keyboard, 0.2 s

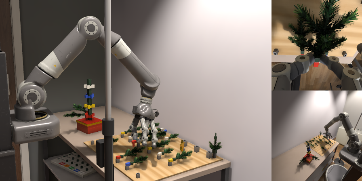R 14 549 1452, -21 94 -27, 60 -9 -79, 5, tips 0 -15 175, 30 94 176, 0 13 178, -30 94 176. Base. Camera 1436, 0 21 98, 100 -1 0

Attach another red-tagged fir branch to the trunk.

> a11 r6 w46 i1 q1 l2 x5
